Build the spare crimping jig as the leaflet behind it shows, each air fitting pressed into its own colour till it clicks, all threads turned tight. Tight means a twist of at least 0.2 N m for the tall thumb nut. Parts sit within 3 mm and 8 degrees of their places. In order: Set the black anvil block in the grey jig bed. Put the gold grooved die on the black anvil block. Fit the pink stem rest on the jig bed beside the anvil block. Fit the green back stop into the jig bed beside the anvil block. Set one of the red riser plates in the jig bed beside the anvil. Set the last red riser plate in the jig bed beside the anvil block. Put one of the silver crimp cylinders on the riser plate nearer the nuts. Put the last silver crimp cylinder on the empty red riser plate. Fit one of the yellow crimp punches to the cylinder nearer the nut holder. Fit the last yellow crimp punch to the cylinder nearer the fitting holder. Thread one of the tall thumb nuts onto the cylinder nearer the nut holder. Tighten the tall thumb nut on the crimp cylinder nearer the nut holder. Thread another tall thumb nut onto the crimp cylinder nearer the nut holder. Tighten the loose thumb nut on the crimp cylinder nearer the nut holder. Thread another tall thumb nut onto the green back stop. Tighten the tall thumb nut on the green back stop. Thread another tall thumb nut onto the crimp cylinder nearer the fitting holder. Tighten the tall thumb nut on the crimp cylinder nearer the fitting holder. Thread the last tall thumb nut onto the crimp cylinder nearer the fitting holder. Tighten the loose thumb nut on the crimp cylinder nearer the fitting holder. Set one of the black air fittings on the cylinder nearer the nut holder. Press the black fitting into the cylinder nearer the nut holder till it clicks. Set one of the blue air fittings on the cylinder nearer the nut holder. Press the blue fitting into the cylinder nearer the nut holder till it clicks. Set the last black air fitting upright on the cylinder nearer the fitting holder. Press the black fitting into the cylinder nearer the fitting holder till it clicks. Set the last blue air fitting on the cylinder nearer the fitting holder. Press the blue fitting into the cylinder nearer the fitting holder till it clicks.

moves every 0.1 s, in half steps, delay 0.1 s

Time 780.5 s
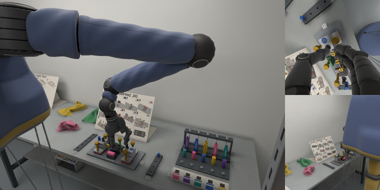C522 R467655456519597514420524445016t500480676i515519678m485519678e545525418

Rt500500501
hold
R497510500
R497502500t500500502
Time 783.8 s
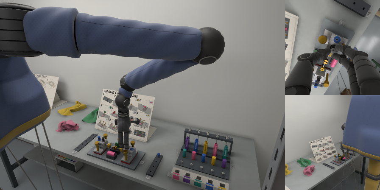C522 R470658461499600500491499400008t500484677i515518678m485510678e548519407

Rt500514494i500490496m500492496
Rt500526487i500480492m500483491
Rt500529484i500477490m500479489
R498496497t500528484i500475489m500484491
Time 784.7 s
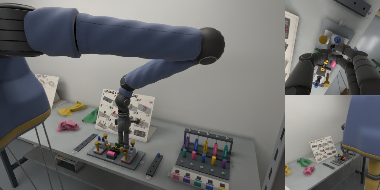C522 R470658461499600500491500400000t500489675i515516677m485498673e548519407

Rm500486492
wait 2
R498492497t500516492i500485494m500493496
R498494497t500501500i500499500m500500499
Rt500499500i500501500m500502500
Rt500498500i500503500m500503500
R498494497t500497499i500504499m500503500
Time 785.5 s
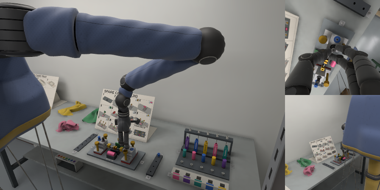C522 R470658461499600500491500400000t500486676i515518678m485500673e548519407

R497492500t500495500i500506500m500511502
R497478500t500494500i500503500m500515504
R500460500499498498500t500495501i500500501m500515504
R515450496499488498500i500498500m500511503e506468472
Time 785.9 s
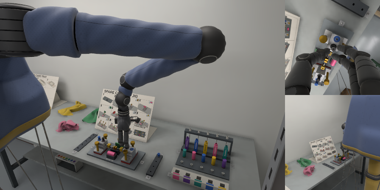C522 R470655461499600500492499400013t500481676i515522678m485511675e549518407

R535452496500474500500e508462448
R567470492500456500500m500504501e507466424
R594492491499442498500i500499500
R604512491500436497500
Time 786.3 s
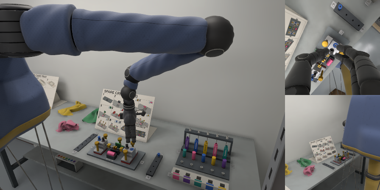C522 R481648460499600499515499401018t500479676i515521678m485519677e550511398

R598522490500436497500
R597532491500434497500
R594540494500434497500e499502453
R582548492500440497500e499510463
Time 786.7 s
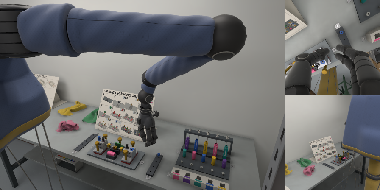C522 R502654459500600499559500419019t500479676i515520678m485520678e551510383

R561550494502452499500e496524475
R536546495502468499500e496530485
R518538497502482499500e499518498
R503526498502492499500e499510506
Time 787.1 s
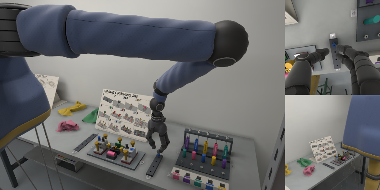C522 R514665458500600500580500441019t500479676i515520678m485520678e550513378

Re498508501
hold
hold
R496498498
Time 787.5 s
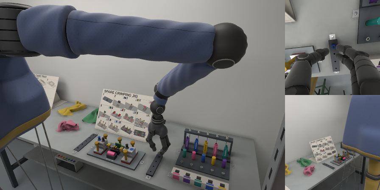C522 R514667457500600500582500442019t500479676i515520678m485520678e550515379

hold
hold
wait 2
R498510501
R498524501498500501500
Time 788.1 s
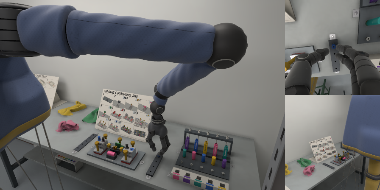C522 R514667457500600500582500442019t500479676i515520678m485520678e550515379

R497528500
R497520500
R497510500
hold
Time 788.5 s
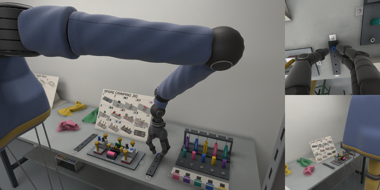C522 R514673458499600499582500442019t500479676i515520678m485520678e550517382

hold
hold
hold
Rt500504500i500497500m500497500
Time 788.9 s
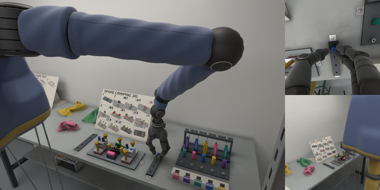C522 R514673458499600500582500442019t500479676i515520678m485520678e550517382

Ri500496500m500496500
Rt500504500i500496500
Rt500504500i500496500m500496500
Rt500504500i500496500m500496500
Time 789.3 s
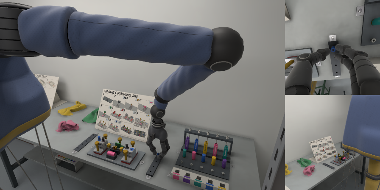C522 R514673458499600500582500442012t500482676i515517678m485517678e550517382

Rt500504500i500500501m500496500
Rt500499500m500496500
Ri500500499m500496500
Rm500496500
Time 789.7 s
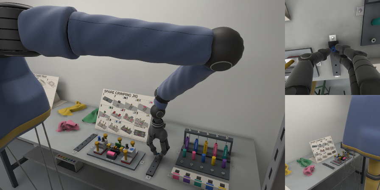C522 R514673458499600500582500442007t500485677i515517679m485512678e550517382

Rm500496500
Rt500503499i500497499m500499499
Rt500509497i500493498m500496498
Rt500514494i500489496m500493496
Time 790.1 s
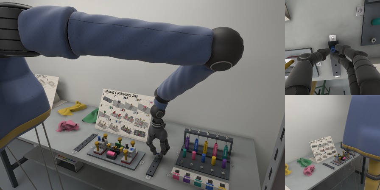C522 R514673458499600500582500442007t500483677i515517678m485508678e550517382

Rt500513494i500488496m500492497
Rt500511495i500487495
Ri500486495
Ri500485495
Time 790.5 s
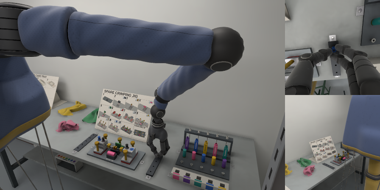C522 R514673458499600500582500442000t500488675i515517678m485502675e550517382

hold
hold
R496476498500498500500
R492454499500492500500
R473436498500482500500
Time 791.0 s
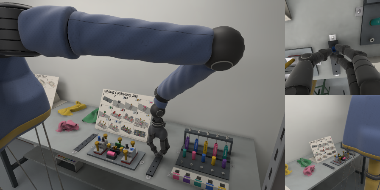C522 R514670458499600500582500443000t500488675i515516678m485502675e550517381

R449426496499468498500e503474490
R421424495499454498500e504474505
R401432496499444498500e503484520
R388444493499442498500t500509497i500484494e503494533
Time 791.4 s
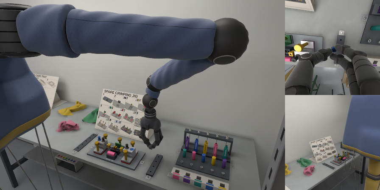C522 R502656457500600500594500466000t500488675i515516679m485502675e550512379

R388458493500446500500e501494547
R402482494498456501500e500504556
R424506496498466501500e499514551
R456524496498480501500
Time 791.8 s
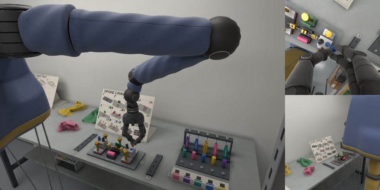C522 R482650455501600500600499501000t500488675i515516679m485502675e551511389

R480530497500490500500
R493520498500496500500
hold
hold
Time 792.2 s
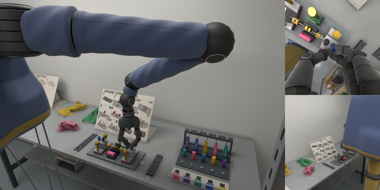C522 R478655455501600500600499509000t500488676i515516679m485502675e550515396

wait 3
Rt500510496i500483493m500497499
hold
hold
R500498503498500501500
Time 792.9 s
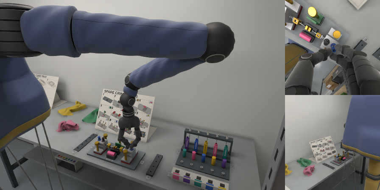C522 R478655455500600500600500509000t500488676i515516678m485501675e550515396

R501500504497502502500
R501502504
R498502501
R497504500
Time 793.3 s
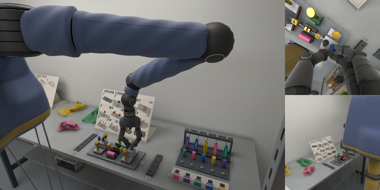C522 R479655456499600498600501508000t500488676i515516678m485501675e550515396

R496506498
R496508498
R497506500
R498504501
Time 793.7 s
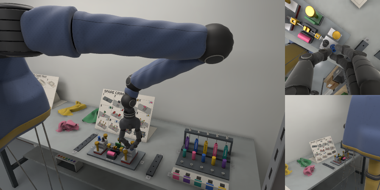C522 R478657456499600498600501508000t500488676i515516678m485501675e550516397

hold
hold
hold
Rt500505498i500491496m500499499
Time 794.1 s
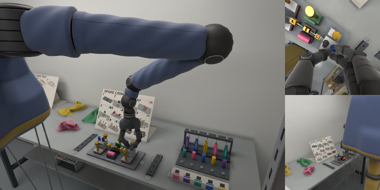C522 R478657456499600498600501508000t500488676i515515678m485501675e550516397

R497498500t500501500i500499500m500499500
Rt500499500i500502500m500502500
Rt500497500i500503500m500503500
Rt500496500i500503500m500505500
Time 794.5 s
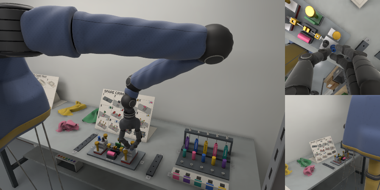C522 R478657456499600498600501508001t500486676i515517679m485502675e550516397

R500494500t500495500i500504500m500511502
R497484500t500495500i500502499m500512502
R497474500t500497500i500499499m500511502
R503474500499500506500i500498500m500507502
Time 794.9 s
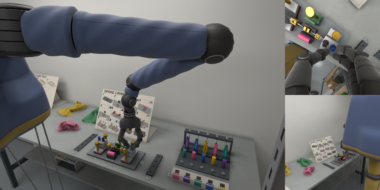C522 R478656456499600499600501508013t500480676i515520678m485512676e550516396

R511478501499500511500
R522490503499500521500m500502501
R529500505498500527500
R532504508499500528500m500501500
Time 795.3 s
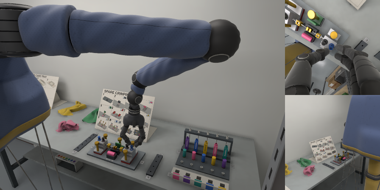C522 R482653456488599497599512508016t500480676i515519678m485517678e551513388

R526504508500500523500
R512506503500500513500m500501500e499496486
R500508500
R496510501
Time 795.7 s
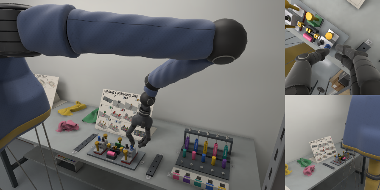C522 R486655458475597497596525508016t500480676i515518678m485518678e550512381

R496514498
R499516498t500500501
R500522497
R499522498
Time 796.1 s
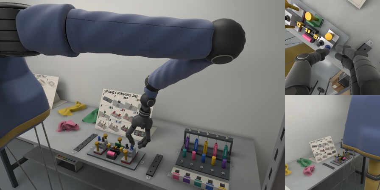C522 R486656458474597497596526508016t500480675i515518678m485518678e550512382

R498520497
R498512497t500501502
R498502497
R489490496501500489500t500501502
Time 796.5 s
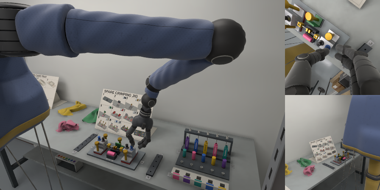C522 R486656458473596497596527508017t500479676i515518678m485518678e550513381

R480482493501500482500
R466480488502500473500
R459482489503500468500t500500499
R461492489501500472500
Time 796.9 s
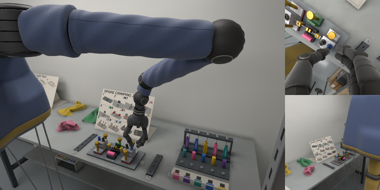C522 R482653456486599498599514508016t500480678i515518678m485519678e551513384

R472502494501500479500
R486514495500500487500
R494520495e499508518
R496520498
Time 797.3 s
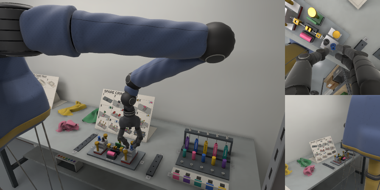C522 R478655455499600499600501508016t500480677i515518678m485519678e550515394

R497518500
R497510500
R497502500
hold
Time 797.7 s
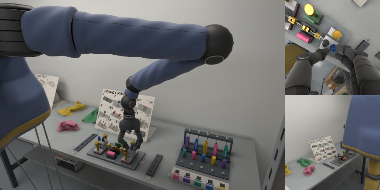C522 R478658455499600499600501508016t500480677i515519678m485519678e550516397

hold
Rt500505500i500494500m500495500
hold
Rt500505500i500499500m500495500
Rt500506500i500500499m500495500
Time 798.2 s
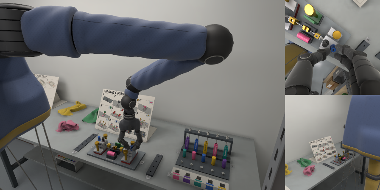C522 R478658455499600499600501508009t500484677i515517679m485515678e550516397

Rt500503500m500495500
Rt500500499m500495500
Rt500499499m500495500
Rt500515494i500488496m500491496
